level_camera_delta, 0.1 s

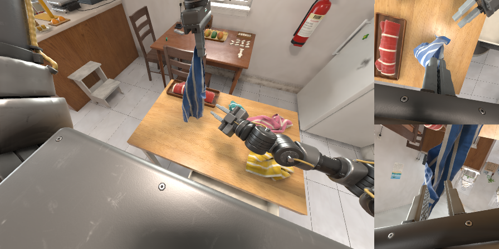R 126 424 344, -55 24 80, -60 55 -58, 26. L 48 227 441, 19 98 -8, -37 0 -93, 2. Base. Camera 1521, 0 84 54, 100 0 0

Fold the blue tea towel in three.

R484485498511509495500 L500500500500500500499 B500500500
